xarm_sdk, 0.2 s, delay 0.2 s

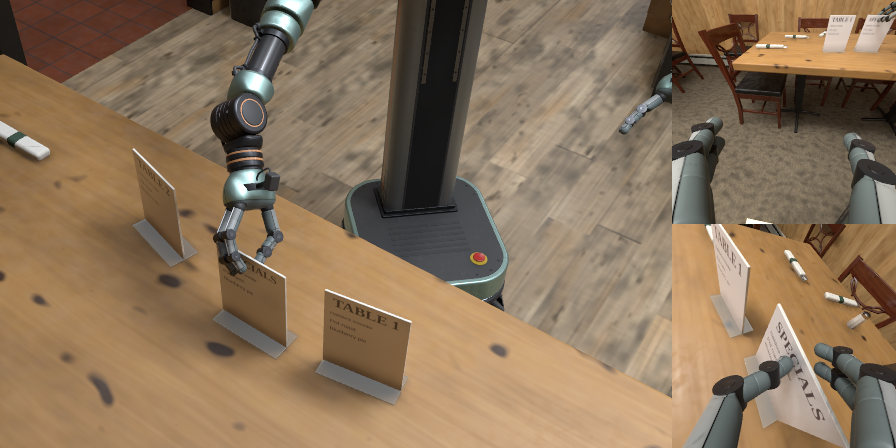R 715 -521 926, 77 4 -64, 36 -85 38, 23, tips 0 1 140, 12 41 146, -12 41 146. L 452 309 890, 71 -53 -47, -61 -79 -5, 126, tips 0 75 145, 12 -74 147, -12 -74 147. Camera 1600 -573 1858, -71 14 -69, 17 99 3
right.set_servo_cartesian([715.2, -521.4, 926.3, 148.9, -41.9, 45.0])
right.set_gripper_position(154)
right.move_thumb(0.0, 0.8, 140.2)
right.move_index(11.5, 40.8, 146.4)
right.move_middle(-11.5, 40.8, 146.4)
left.set_servo_cartesian([451.6, 308.6, 889.9, -174.2, -62.0, -43.0])
left.set_gripper_position(850)
left.move_thumb(0.0, 75.2, 145.4)
left.move_index(11.5, -74.1, 146.5)
left.move_middle(-11.5, -74.1, 146.5)

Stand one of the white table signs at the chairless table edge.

right.set_servo_cartesian([715.3, -521.2, 926.7, 148.9, -42.0, 45.0])
right.set_gripper_position(22)
right.move_thumb(0.0, 5.8, 136.2)
right.move_index(11.5, 24.2, 148.3)
right.move_middle(-11.5, 24.2, 148.3)
left.set_servo_cartesian([451.4, 308.6, 889.9, -174.1, -62.0, -43.1])
